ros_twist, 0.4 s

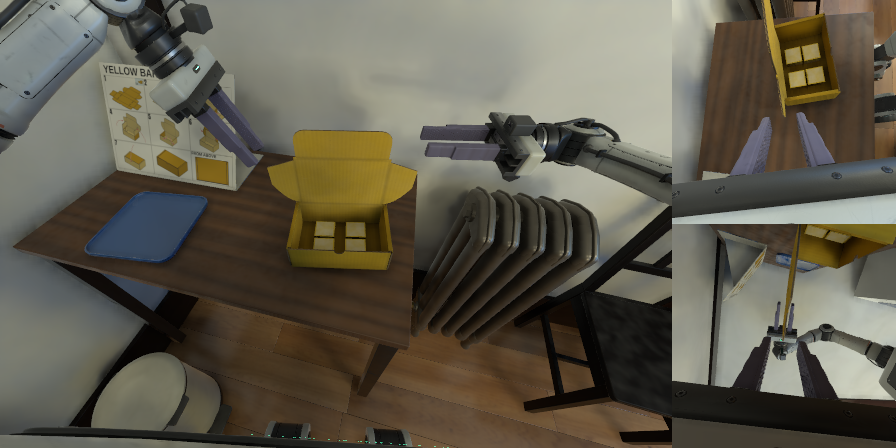R 570 -148 1028, -1 100 0, -100 -1 -7, 40. L 567 188 998, 9 -42 -90, -100 -1 -10, 39. Base. Head 3 49. Camera 148 4 1268, 66 3 -75, 5 -100 0

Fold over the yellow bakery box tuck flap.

right_twist: {linear: {x: -0.002, y: 0.018, z: 0.000}, angular: {x: 0.00, y: -0.01, z: 0.00}}
right_gripper: {position: 0.040}
left_twist: {linear: {x: 0.003, y: -0.009, z: -0.020}, angular: {x: 0.00, y: 0.00, z: 0.01}}
left_gripper: {position: 0.036}
cmd_vel: {linear: {x: 0.000, y: 0.000}, angular: {z: 0.000}}
head: {pan: 0.00, tilt: 0.00}
